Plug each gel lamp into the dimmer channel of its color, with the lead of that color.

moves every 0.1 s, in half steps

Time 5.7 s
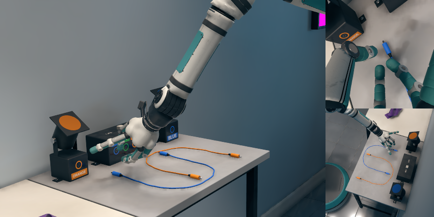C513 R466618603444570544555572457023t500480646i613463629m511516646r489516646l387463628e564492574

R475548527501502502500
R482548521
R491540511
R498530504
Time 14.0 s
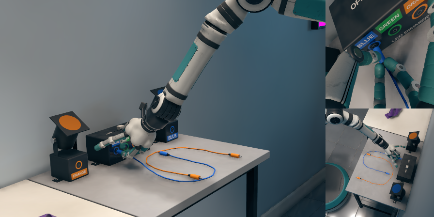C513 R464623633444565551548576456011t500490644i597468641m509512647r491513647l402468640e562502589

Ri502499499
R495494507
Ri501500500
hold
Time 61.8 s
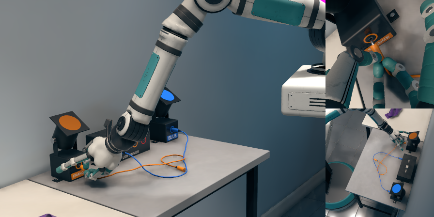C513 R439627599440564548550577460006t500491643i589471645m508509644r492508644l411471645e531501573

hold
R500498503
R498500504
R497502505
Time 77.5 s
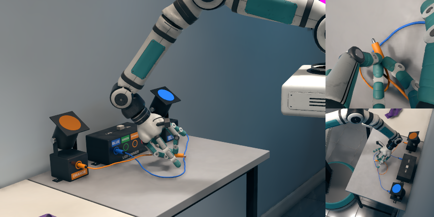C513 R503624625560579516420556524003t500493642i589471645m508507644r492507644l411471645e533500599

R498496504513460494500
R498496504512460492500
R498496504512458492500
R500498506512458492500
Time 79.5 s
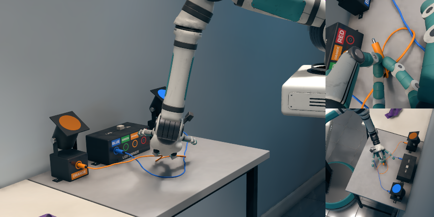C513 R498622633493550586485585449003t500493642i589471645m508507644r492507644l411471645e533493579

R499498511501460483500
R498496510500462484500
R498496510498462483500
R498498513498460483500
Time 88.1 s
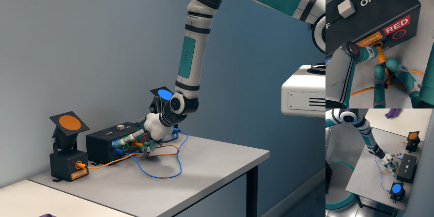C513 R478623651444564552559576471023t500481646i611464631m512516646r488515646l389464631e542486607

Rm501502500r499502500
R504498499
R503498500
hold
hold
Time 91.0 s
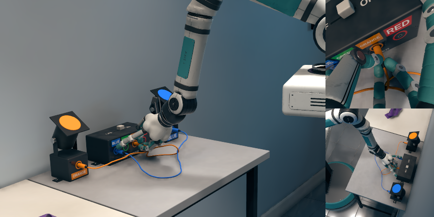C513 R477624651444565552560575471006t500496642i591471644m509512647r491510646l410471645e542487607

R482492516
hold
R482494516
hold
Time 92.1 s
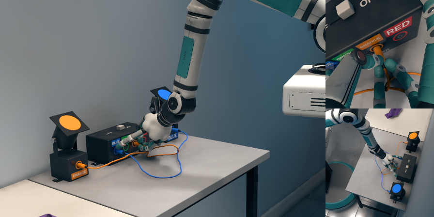C513 R477624652445565552560574470006t500497641i592472644m508513647r491511647l410471645e542487608

R488496511t500484505i515493490m503502500r498504500l478493485
R491496508t500485505i517494487m503502500r498504500
R495498504t500492503i512496491m503501501r498503501l488496490
R502500499i508497493m501500500
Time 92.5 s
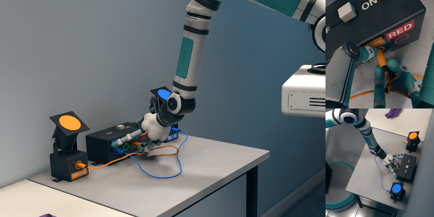C513 R475624652444564552559575471024t500481646i609465633m512516647r488516647l389464631e542487608

R508498493r500501500
R511496491m499500499
R516492488r501500500
R521484484
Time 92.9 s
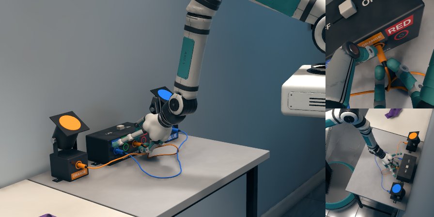C513 R477623650443564552559576471024t500481647i612463629m512516647r488516647l388464629e542486607

R523472480i501500500
R526462475t500498500m501501500r499501500
R536450466t500495500m503504500r497504500
R547438459499500498500t500491500m505507500r495506500
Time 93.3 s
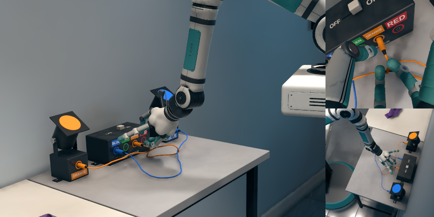C513 R483616645443564552559576471026t500479647i612463630m513517646r488517647l388464629e546478603

R557428453t500489500i501500499m506509500r493509500
R563426450t500491500m505508501r494508500
R560434456
R549446465m502503500
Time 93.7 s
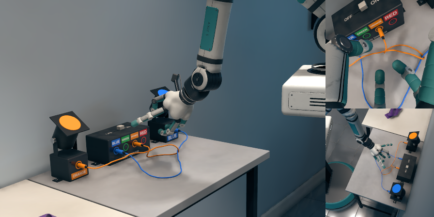C513 R495601634444564552559575471048t500468647i611464631m518526647r482526647l388464629e558463594

R534460475m501501500r499501500
R524474485501500502500
R513488494
hold
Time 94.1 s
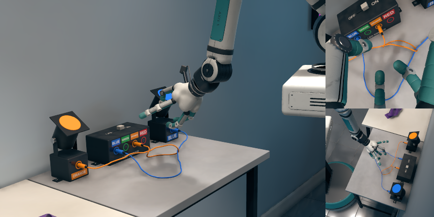C513 R501595630443564552559576471050t500467647i611464631m519527647r481527647l388464629e564457591

R501498502
hold
hold
hold
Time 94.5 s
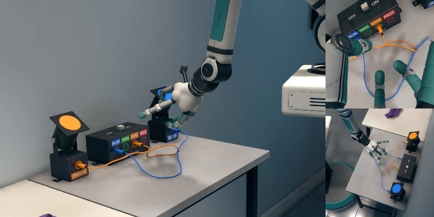C513 R500595630443564552559576471050t500467647i611464631m519527647r481527647l388464629e564457591

hold
hold
hold
hold
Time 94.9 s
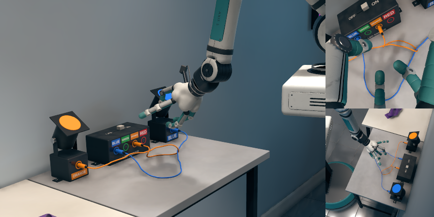C513 R500595630443564552559576471050t500467647i611464631m519527647r481527647l388464629e564457591

hold
R503498500
done
